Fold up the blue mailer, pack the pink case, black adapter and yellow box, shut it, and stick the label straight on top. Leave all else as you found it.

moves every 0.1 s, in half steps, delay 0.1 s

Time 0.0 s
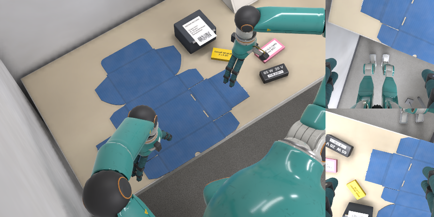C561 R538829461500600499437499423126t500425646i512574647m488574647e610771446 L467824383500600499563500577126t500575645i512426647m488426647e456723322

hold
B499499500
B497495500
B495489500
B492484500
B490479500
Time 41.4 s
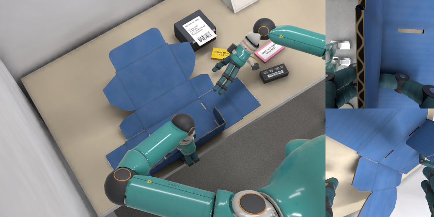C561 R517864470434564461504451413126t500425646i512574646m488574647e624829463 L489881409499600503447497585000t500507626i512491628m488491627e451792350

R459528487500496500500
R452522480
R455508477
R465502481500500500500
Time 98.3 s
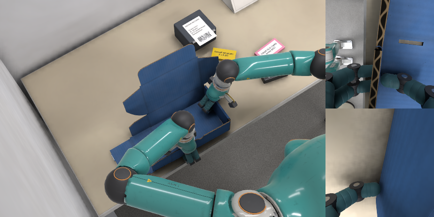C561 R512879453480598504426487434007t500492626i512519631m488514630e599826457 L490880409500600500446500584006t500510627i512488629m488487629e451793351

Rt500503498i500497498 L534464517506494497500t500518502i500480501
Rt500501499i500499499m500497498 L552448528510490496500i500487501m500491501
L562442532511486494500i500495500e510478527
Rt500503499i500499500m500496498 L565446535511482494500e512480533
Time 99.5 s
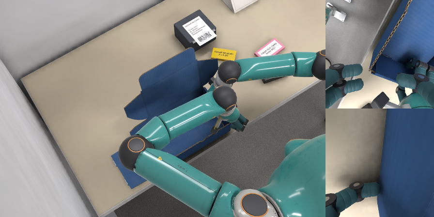C561 R511880452477597503426484435007t500492626i512519632m488515631e600827457 L525857429507597522415495553045t500531629i512469630m488470630e461788372

L510506504
hold
hold
hold
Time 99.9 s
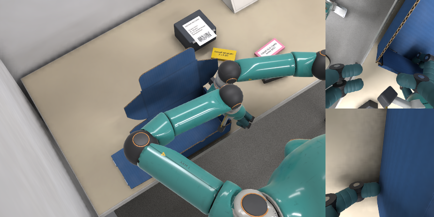C561 R511880452477597503426484435007t500492626i512519632m488515631e600827457 L529858430508597522414495552045t500531629i512469630m488470630e463790375

hold
Le500492500
R501502499
L501500499
hold
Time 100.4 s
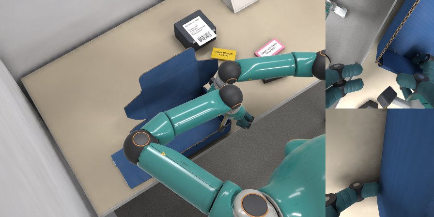C561 R511880452477597503426484435007t500492626i512519632m488515631e600827457 L529858430508597523415495552045t500531629i512469630m488470630e463789375

hold
L508506503500490500500
L515510507500484500500
L511516506500488500500
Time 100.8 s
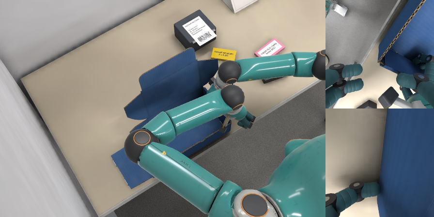C561 R511880452477597503426484435007t500493626i512519632m488515631e600827457 L530859431507597523412495548045t500531629i512469630m488470630e464789376

L504520501
L499522499
L500526497
L500524497t500501502
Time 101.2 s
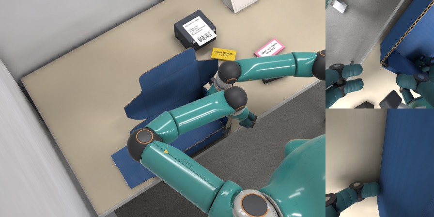C561 R512880452477597503426484435007t500493626i512519632m488515631e600827457 L531861432505597524411494544044t500530627i512469630m488470630e465791378

Lt500502504
Lt500502505
Rt500503498 Lt500502506
Rt500504497i500497499m500494498 L501520496t500503507
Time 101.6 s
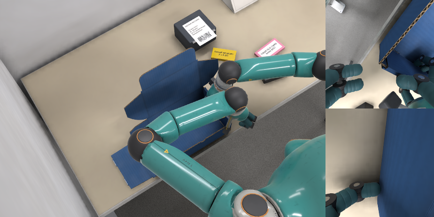C561 R512880452477597502426484435007t500493625i512519632m488515631e600827457 L531862432505597524411493544044t500530626i512469630m488470630e465792378

Rt500505497 L501522496
L501526496t500503508
Ri500498500 L501528496t500504508
L500532494
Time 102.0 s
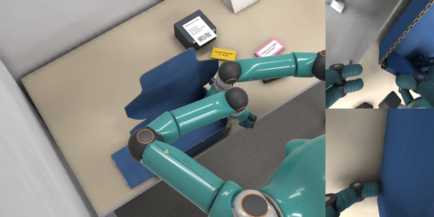C561 R512880452477597503426484435007t500493625i512518632m488515631e600827457 L531861432504597525411492544043t500530626i512469630m488470630e465792378

Lt500505509
Lt500506509
Lt500506510
Lt500507510
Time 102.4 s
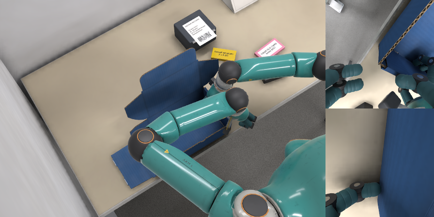C561 R512880452477597502426484435007t500493625i512519632m488515631e600827457 L531862432503597525411492544043t500529627i512469630m488470630e465792378

Lt500508510
Rt500502499i500499500m500496499 L501530496t500508510
R497498500t500500499i500499500m500499500 L501528496t500509510
Rt500498500i500502500m500501500 L501526496t500509510
R497498500t500497500i500503500m500503500 L500524497t500509510
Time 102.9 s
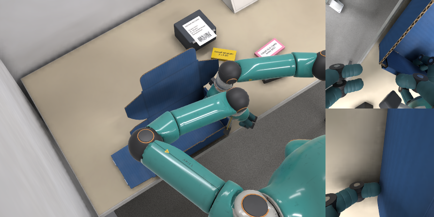C561 R512880452477597502426484435007t500493625i512519632m488515632e600827457 L531861432503597525411491544044t500530628i512469630m488470630e465792379

Rt500496501i500505500m500505500
Rt500490502i500506499m500506499
R497498503t500490503i500502499m500504499
R496498501t500491502i500499498
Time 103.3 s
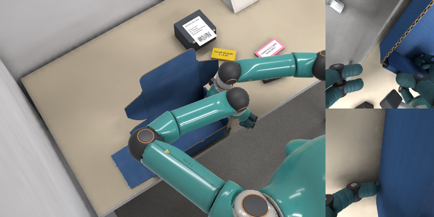C561 R512880451477597502426484435014t500489626i512522632m488519632e600827457 L531861431504597525411492544044t500531630i512469630m488470630e465791379

R494498500t500495502 Lt500509507
Rt500497501
Ri500499500 L497522497t500509506
L497512497
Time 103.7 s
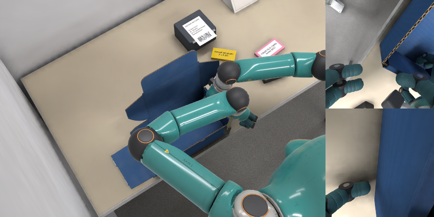C561 R511879451477597503426484435026t500479629i512523630m488522631e600826457 L531861431504597525411492544044t500531631i512469630m488470630e465791379

L499500499t500508505
L497492500
L496490501t500507502
Lt500503500
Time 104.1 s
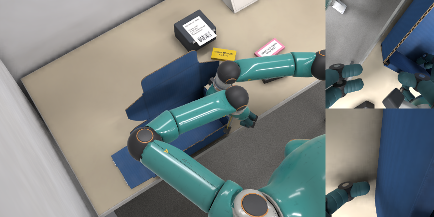C561 R511879452477597502426484435027t500478629i512522631m488522631e600826457 L531859431505597524411494544049t500536634i512469630m488470630e465791378

L500498500t500495495
Lt500493495
hold
Lt500497498
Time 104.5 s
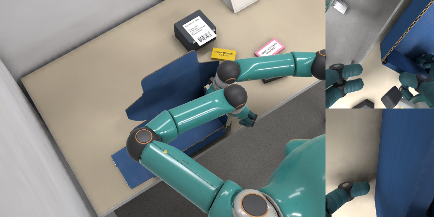C561 R511879452476597503426484435027t500478629i512522631m488522631e600826457 L531858431506597523411495544048t500534631i512469630m488470630e465790378

hold
hold
R501504499
hold
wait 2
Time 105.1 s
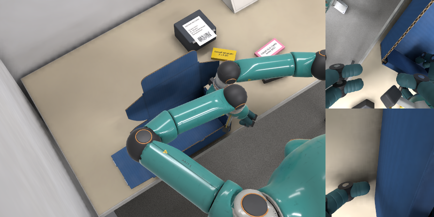C561 R511879451477597502426484435027t500478629i512522631m488522631e600826457 L531858431506597523411495544045t500531629i512469630m488470630e465790378

R499488496t500492501i500507500m500507500 L468490473e476484464
R496472493 L434480447499496499500e453472426
R496446490e494470511 L417480435497492500500e449472407
R500430489 L416488434494488500500e456480403
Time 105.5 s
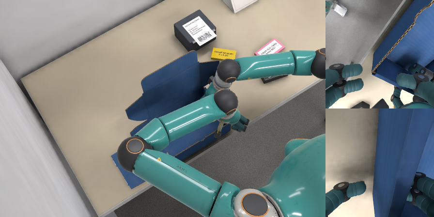C561 R510875450477597502426484435039t500471630i512527631m488527631e599825457 L521856424506597523410495543045t500531629i512469630m488470630e459787370

R502422490500494500500 L416490437493484498500e463478399
R504436484499488499500 L416494437493482498500e472478399
R505456479499476496500 L424494443494484500500
R506474472500464494500 L437494450494488500500
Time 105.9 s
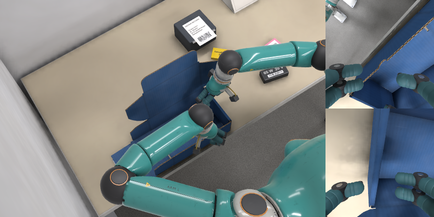C561 R511860448477597501430484431042t500470630i512529631m488529631e598818460 L503853410504598519405497532045t500531629i512469630m488470630e451782348

R507490468502454493500 L464496471
R509500466502450493500 L489500491499498501500
R509504466502448493500
R510504465502446493500
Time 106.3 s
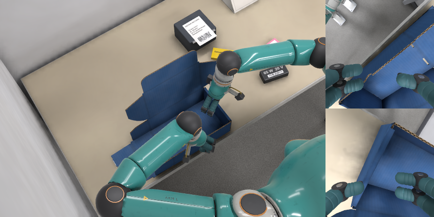C561 R513858441483598495457488410042t500470630i512529631m488529631e596814460 L497853405503598518404498528045t500531629i512469630m488470630e449780336

R509502463502448493500
R509502463502448493500
R509502463502448493500
R508502465502448493500
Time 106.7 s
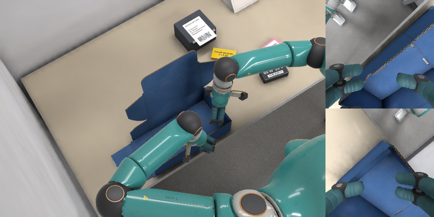C561 R515858434489599491490490401042t500470630i512529631m488529631e593813459 L497853405503598518404498528045t500531629i512469630m488470630e449780337

R508502465502448493500
R509504463502448493500
R509502463502448493500
R508502465502450493500
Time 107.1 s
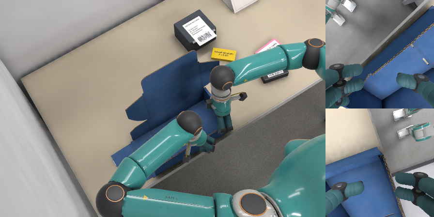C561 R517858425499600490533491406042t500470630i512529631m488529631e588811457 L497853405503598518404498528045t500531629i512469630m488470630e450780337

R505502476501466496500
R503500489501482499500
R501500496
hold
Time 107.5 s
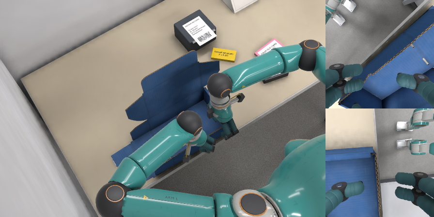C561 R519858420504600492553491416042t500470630i512529631m488529631e585810455 L497853405503598518404498528045t500531629i512469630m488470630e450780337

hold
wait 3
R500498500
hold
hold
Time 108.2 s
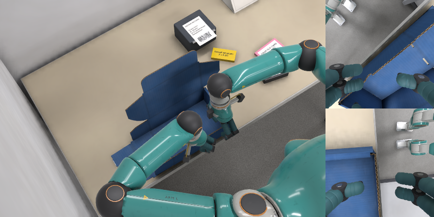C561 R519858420504600492553491416042t500470630i512529631m488529631e585810455 L497853405503598518404498528045t500531629i512469630m488470630e450780337

hold
R489524497499500499500t500507500i500495500m500495500
R477548494499500496500
R480560494i500495500m500495500
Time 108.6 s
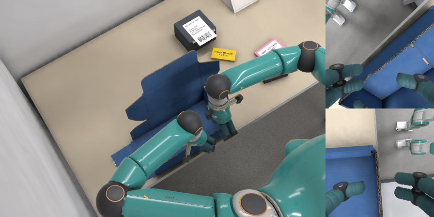C561 R517862420505599491553490416036t500473630i512527631m488527631e584810455 L497853405503598518404498528045t500531629i512469630m488470630e450780337

R489558500i500495500m500495500
R496558501i500495500m500495500
R499556504t500502500i500495500m500495500
R499544501t500503499i500495500m500495500
